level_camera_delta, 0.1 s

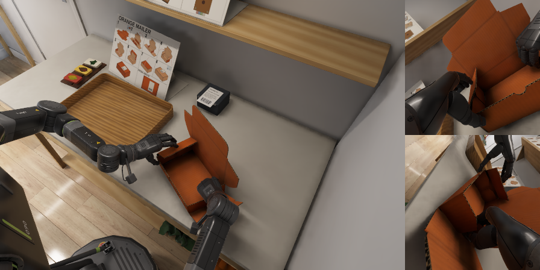R 39 874 408, 26 93 27, -60 -7 80, 0, tips 15 44 121, 19 56 125, 4 53 125, -12 50 121, -27 49 109. L -133 805 546, 42 86 30, -71 51 -48, 84, tips 15 3 124, 21 -96 125, 4 -96 125, -13 -97 122, -27 -97 106. Base. Camera 894, 1 78 62, 100 -1 0

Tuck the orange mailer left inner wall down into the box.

R499522495496500501500t504527485i501479491m501490495r500496498l500500500 L504503501500504501497t500497501i502500500m500500500r500500500l500500500 B500500500
